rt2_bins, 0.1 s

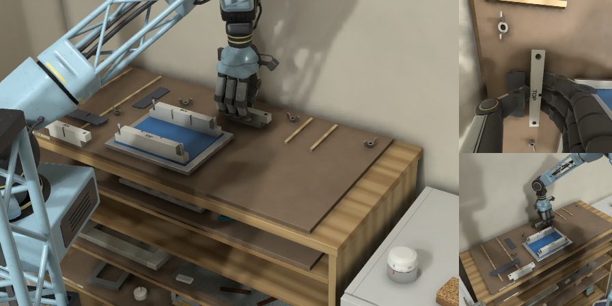R 782 -232 52, -4 1 -100, -94 33 4, 14, tips 0 -20 175, 30 18 178, 0 18 178, -30 18 178. Camera -851 -687 1010, 80 25 -54, 25 -97 -6

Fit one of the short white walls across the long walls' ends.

0 128 128 129 128 128 128 255 128 128 128 128 128 128 128 128 128 128 128 128
